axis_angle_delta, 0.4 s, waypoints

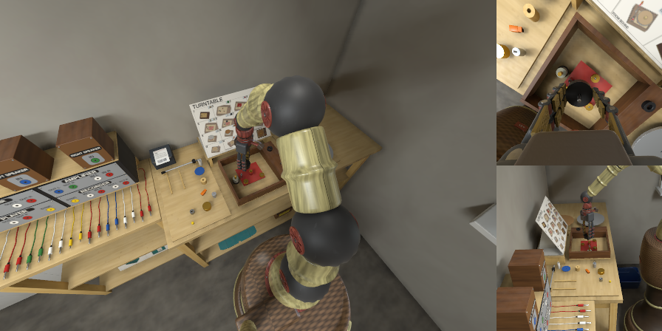R 576 -57 148, 0 1 -100, 68 -73 -1, 56. Base. Camera 45 161 899, 54 -24 -80, -41 -91 0

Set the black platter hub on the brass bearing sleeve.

position: -0.8 -3.4 -1.4; rotation: -0.70 0.71 -0.07 0.8; gripper: 4.6
base: 0.1 -0.1 0.0
